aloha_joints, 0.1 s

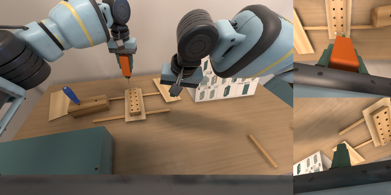R joints 127 30 -81 114 91 -100 93, 461 -101 218, 16 -2 -99, 17 99 0, 0. L joints 129 12 -87 56 94 -99 40, 637 101 226, 1 0 -100, 8 100 0, 42. Torso joints 358. Base. Head 0 50. Camera 207 0 494, 64 0 -77, 0 -100 0
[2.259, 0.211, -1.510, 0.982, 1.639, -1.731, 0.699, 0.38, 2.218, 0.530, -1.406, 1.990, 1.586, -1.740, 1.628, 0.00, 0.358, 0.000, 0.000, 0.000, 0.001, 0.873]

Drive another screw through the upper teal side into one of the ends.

[2.248, 0.212, -1.513, 0.985, 1.634, -1.723, 0.698, 0.29, 2.218, 0.529, -1.407, 1.986, 1.585, -1.740, 1.625, 0.00, 0.358, 0.000, 0.000, 0.000, 0.001, 0.873]
